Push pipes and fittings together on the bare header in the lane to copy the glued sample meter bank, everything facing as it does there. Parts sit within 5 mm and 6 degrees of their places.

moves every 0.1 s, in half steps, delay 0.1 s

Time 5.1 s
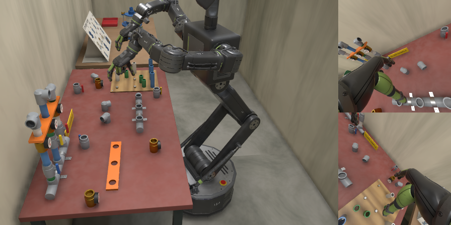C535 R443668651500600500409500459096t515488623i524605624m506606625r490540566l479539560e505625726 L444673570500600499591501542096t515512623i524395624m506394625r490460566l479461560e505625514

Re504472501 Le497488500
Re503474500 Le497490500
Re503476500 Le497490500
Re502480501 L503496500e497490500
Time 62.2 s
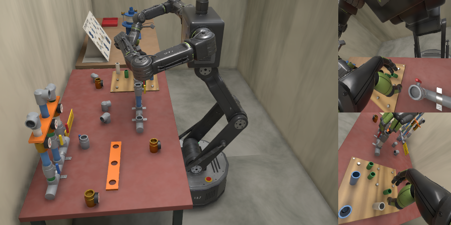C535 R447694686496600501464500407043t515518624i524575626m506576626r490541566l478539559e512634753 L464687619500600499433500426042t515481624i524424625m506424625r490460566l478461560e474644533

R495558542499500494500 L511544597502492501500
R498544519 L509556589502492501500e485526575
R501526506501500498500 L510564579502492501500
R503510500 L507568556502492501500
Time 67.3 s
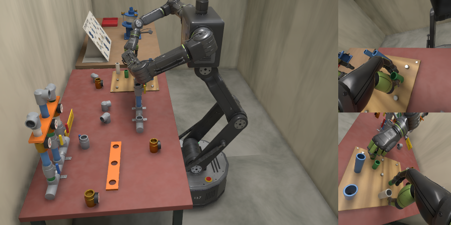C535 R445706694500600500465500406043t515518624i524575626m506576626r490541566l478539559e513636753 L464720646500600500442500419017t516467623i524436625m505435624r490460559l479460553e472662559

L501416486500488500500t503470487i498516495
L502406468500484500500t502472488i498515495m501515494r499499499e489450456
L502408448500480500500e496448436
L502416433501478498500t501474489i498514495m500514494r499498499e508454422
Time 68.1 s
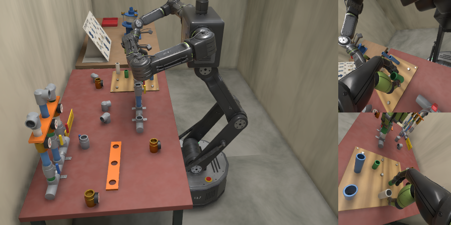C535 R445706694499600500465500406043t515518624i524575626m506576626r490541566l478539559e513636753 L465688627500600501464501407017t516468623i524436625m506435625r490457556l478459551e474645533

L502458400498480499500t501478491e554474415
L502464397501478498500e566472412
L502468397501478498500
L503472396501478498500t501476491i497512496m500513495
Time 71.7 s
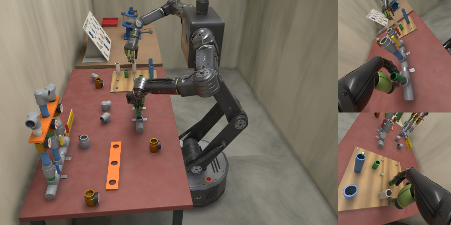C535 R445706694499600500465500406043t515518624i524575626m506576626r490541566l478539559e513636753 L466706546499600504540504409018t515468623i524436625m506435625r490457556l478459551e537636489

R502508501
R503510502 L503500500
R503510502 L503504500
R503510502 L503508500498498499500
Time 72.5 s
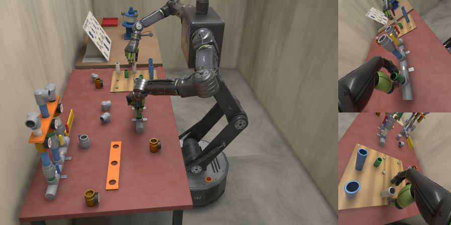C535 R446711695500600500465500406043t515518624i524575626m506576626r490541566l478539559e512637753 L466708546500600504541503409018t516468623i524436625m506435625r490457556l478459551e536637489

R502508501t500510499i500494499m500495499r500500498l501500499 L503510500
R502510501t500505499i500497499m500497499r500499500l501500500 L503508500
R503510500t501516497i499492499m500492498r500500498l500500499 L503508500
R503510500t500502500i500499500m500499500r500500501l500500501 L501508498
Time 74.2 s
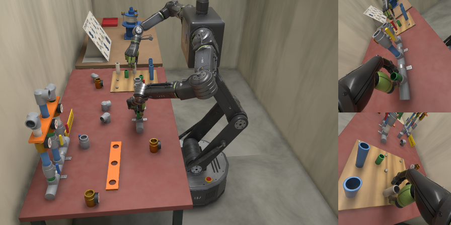C535 R446717695499600500465500406034t515523624i524571625m506571626r490540566l478539560e511639752 L466714546500600503541503409017t517468623i524436624m506435625r490457556l478459551e535639489

Rt501507499i500497500m500496499r500500499l501500499 L502500501t499486495i498507498m500508497
Rt500502500i500498500m500499500r500499500l501500500 Lt499491498i499504499m500505499
Rt501511498i499495499m500495499r500500499l501500499 Lt500498500i500501500m500501500l500501501
Rt500500501i500498500m500498500r500500501l500500501 Lt500501500i501498500m500498500
Rt500502500i500496500m500496500 L501498498t500502500i501497500m500497500
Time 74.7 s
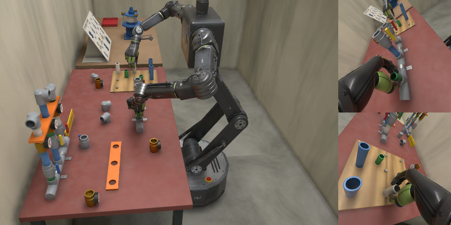C535 R446717695499600500465500406023t516529624i523568625m506567625r490540565l479539559e511639752 L466714546500600503541503409020t516470624i524435625m505435625r490457556l478458551e535639489

R500496500t499496501m500501501 Lt500500499i500499500m500499500
R502494501i500496500 L501496498t500502500i500498500m500498500
R503490500t500505499i500499500m500498499l500500499 L502492501t500510500i500491500m500492500r500501502l501500502
R503478500t502521494i499492498m500489496r500500497l500500498 L502482501m500491500r500502506
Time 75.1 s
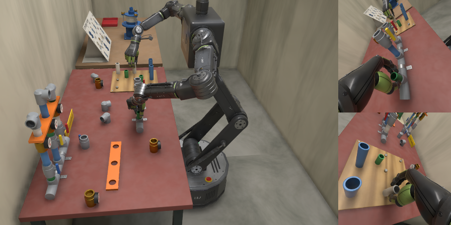C535 R446717695500600500465500406025t515526625i524564625m506567626r490540566l479539560e511639753 L466714546500600503541503409024t516471624i524432625m506432625r490457556l478459552e535639489

R502458494t504534486i498486495m500483493l501500497 L501466498t499509500i500494500m501494500r500501504l501503504
R506434477t504535484i498483494m499481492r500500497 L500440497r501503504l500501503
R510424455t503532486i498485494r500500497l501501497 L489424489r501502504
R511428430t502529488m499481492r500500497 L465430467498500499500l501500502
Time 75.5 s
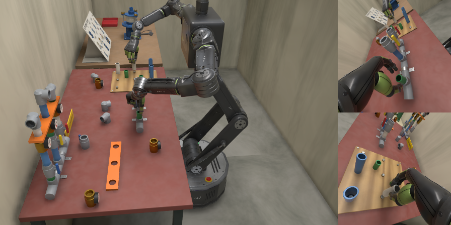C535 R446706691499600500465500406016t516533623i524562625m505566625r490540563l479539557e512637753 L466704546500600503541503409042t516481624i524425625m506424625r490460561l478461555e537637489

R515438413497500500500t502527489i498488496m501483493r500500497l500500498 L444444451r500500502l501500502
R514446404t501524490i498491496m501486494r500500497l500500498 L435452444498500499500t500500501i499499501r499500502
R515452403t501521492i498493497m500488495l500500498 L432456441497500500500l500500502
R516454401497500500500t500518494i498494498m499489496r500501497l500501498 L433458443r500499502
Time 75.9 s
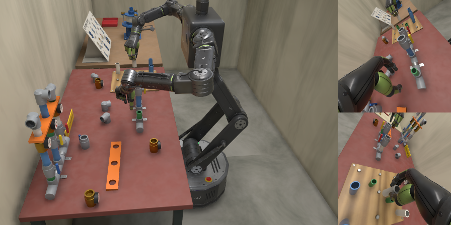C535 R449693672499600499465499406016t516532624i524561624m506565625r490540560l479540554e507638752 L454692535501600502541502409043t515482624i524424625m506424625r490461565l479460558e532636489

R518456400t500517494m500488495l500501498e432516467 L438464446r500499501
R519460401l500501498e424514458 L447472454497500500500l500500501
R519464401r500501499e418514449 L460484466
R518466400497500500500t500518494l500501499 L476496479
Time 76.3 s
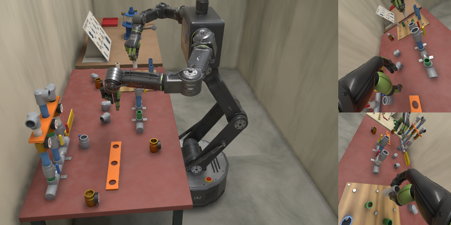C535 R452685650499600498465498406017t516532624i523562624m506566625r490541557l478541552e493642744 L441685524501600501541501409043t515482625i523424626m506424625r490460566l478461559e522637492

R519466398t500519493i499493498m499487495r499501499 L489504489
R519468398t500520493i499492498r499501499
R519470398497500500500
R518472400t501520493r500501499
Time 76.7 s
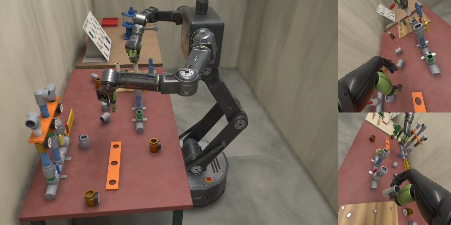C535 R456678627499600497465497406017t515532624i523562625m505565625r490542556l478542551e474644728 L438686521501600501541500409043t515482625i523424626m506424625r490460566l478460559e519638493

R517478404
R514486417499500502500t501519494i499493498
R512492436
R508500461e482498461
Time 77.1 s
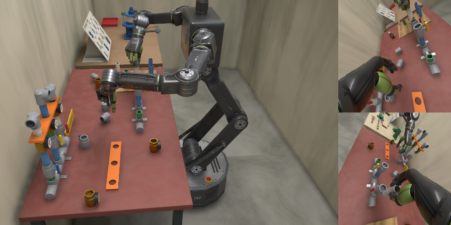C535 R459674607498600496465496407017t515532624i524561625m505565625r490543556l478542551e461645708 L438686521501600501541500409043t515482625i523424626m506424625r490460566l478460559e519638493

R505502481497500500500t500517494i499494498m501488495
R504500495t500516494i499495498
Rt500515495m500489495
hold
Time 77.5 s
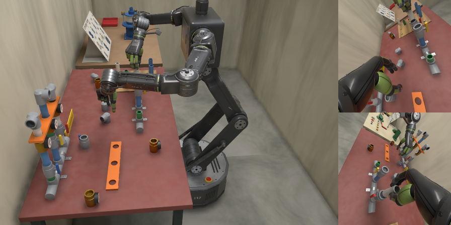C535 R459675603498600495465495407017t515531624i524561625m507565625r490543556l478542551e459645702 L438686521501600501541500409043t515482625i523424626m506424625r490460566l478460559e519638493

Rt501519494m499488495
Rt501521493i499494498m500487495
Ri499493498
hold
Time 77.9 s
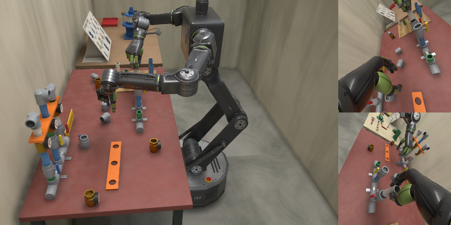C535 R460675603498600495465495407017t515531624i524561624m506565625r490543556l478542551e459645702 L438686521501600501541500409043t515482625i523424626m506424625r490460566l478460559e519638493

hold
Rt501520493i498494498
hold
R502500504t501518494 L502496504
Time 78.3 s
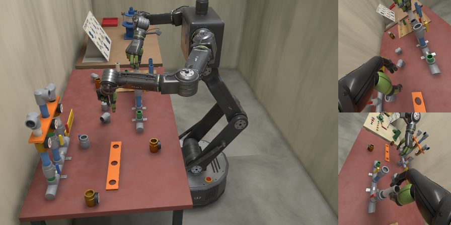C535 R460675603498600495465495407017t515531624i524561625m506565625r490543556l478542551e459645702 L438686521501600501541500409043t515482625i523424626m506424625r490460566l478460559e519638493

R501500506m500488495
Ri499494498
hold
hold
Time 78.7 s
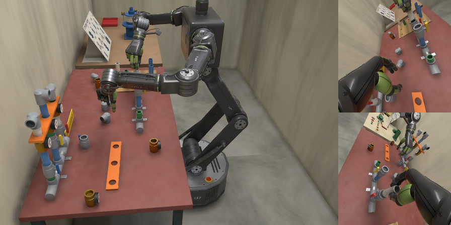C535 R459675603498600495465495407017t515531624i523561625m507565625r490543556l478542551e459645702 L438686522501600501541500409043t515482625i523424626m506424625r490460566l478460559e519638493

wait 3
R503500502502500501500
R504504501503500502500
R507506498505500504500
R505508497505500504500
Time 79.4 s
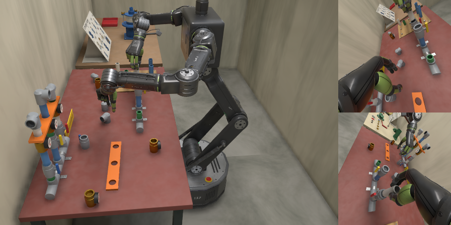C535 R460676603497600497465496407017t515531624i523561625m507565625r490543556l478542551e459645702 L438686522501600501541500409043t515482625i523424626m506424625r490460566l478460559e519638493

R505508497505500504500
R504508501
R503508502
R502508504
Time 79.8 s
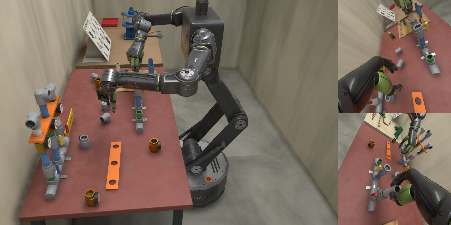C535 R460678602495600500465498406017t515531624i523561625m507565625r490543556l478542551e458645699 L438686521501600501541500409043t515482625i523424626m506424625r490460566l478460559e519638493

R500508503
R502508501
R502508501
R503508502
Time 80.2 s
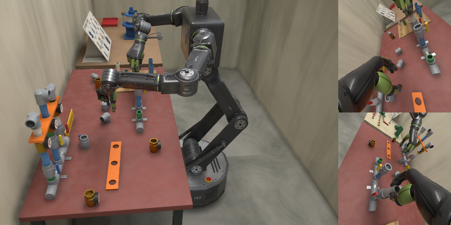C535 R460680602496600500465498407017t515531624i523561625m507565625r490543556l478542551e458646700 L438686522501600501541500409043t515482625i523424626m506424625r490460566l478460559e519638493

R503508502
R503508502
R500508503
R500508503t502518494m499487495
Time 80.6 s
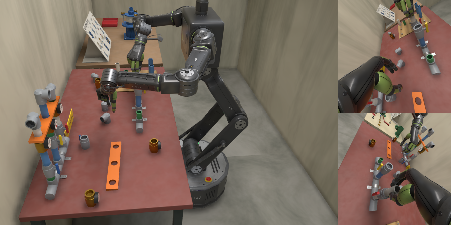C535 R460682602495600500465498406017t515531624i523561624m507565625r490543556l478542551e459648700 L438686522501600501541500409043t515482625i523424626m506424625r490460566l478460559e519638493

R502498501
Rt502519493i499495498
hold
hold
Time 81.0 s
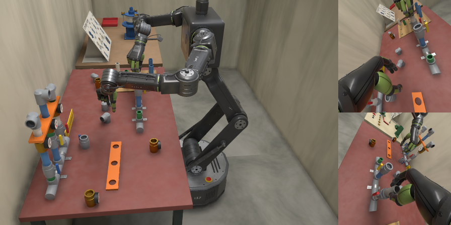C535 R460682602495600500465498407017t516531624i523561624m506565625r490543556l478542551e459648700 L438686521501600501541500409043t515482625i523424626m506424625r490460566l478460559e519638493

hold
hold
R502500504t501520493i499493498m499486494 L499498504500494500500t500502500i500499500m500498501
Rt501514496i499496499m500491496 L495498506500488500500t500507500i500493500m500493501
Rt500505499i500499500m500497499 L490498510500480500500m500493500
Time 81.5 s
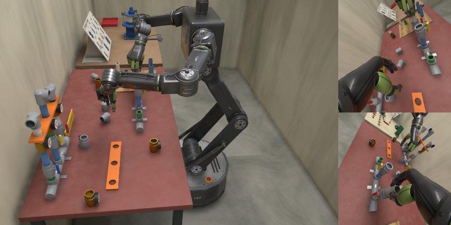C535 R460682602495600500465498406017t516532624i524562624m506565625r490543556l478542551e459648700 L438686522501600501544501410044t515483625i523423626m507423626r490460566l478460559e519638493

Rt500499500i500501500m501501500 L487498513500470500500
R500498503t500497500i500503500m500503500 L483500515500464500500
R500496503t500500499i500501500m500501500 L483500515499462502500
Rt500499500i500502500m500502500 L482500516499462502500
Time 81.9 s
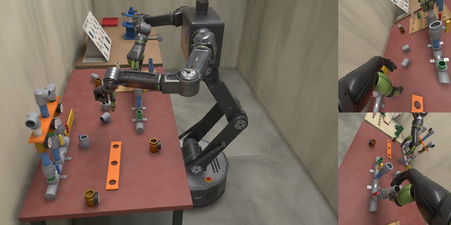C535 R460682602496600500465498406022t516529624i524564625m506568625r490543556l478542551e459648700 L434686524501600501563500422056t515488625i523417626m507417625r490460566l478460559e520638492

R503494502t500494500i500506500m500505500r500500501l500500501 L482498516500462500500
R503482502t500490501i500510501m500508500r500499504l501498503 L481500515500462500500
R502466501t500490501i500509501l500499503 L481500515499464502500
R503440502i500506500r500498506l501498505 L482500516499464502500
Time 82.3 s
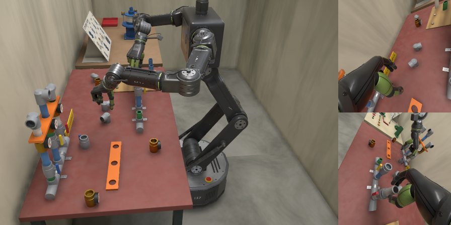C535 R460680602496600500465498407035t516522624i524571625m506574625r490542558l478541553e459647700 L430687527500600501583500444056t515488625i523417626m507417625r490460566l478460559e521637492

R503418512i500503500r500500504l500499503 L482500516500462500500
R506426545r500500504 L483500515500462500500
R506452581501500498500r500500502l500500502 L483498515500462500500
R507476605r500500502 L482498519500462500500e475496509
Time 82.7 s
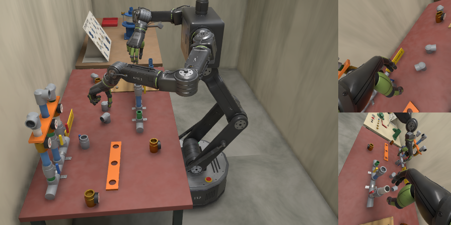C535 R461665608495600500465498407043t516518625i524576625m506576625r490541563l478539556e458639702 L425688529500600501595500469056t515488625i523417626m507417625r490460566l478460559e519637493

R509492611500498497500 L481500518498462499500
R509502611r500500502l501500502 L481500515497462500500
R508504610r500499501 L482502514500460500500
R509504609501500498500r500499501 L483502515500462500500
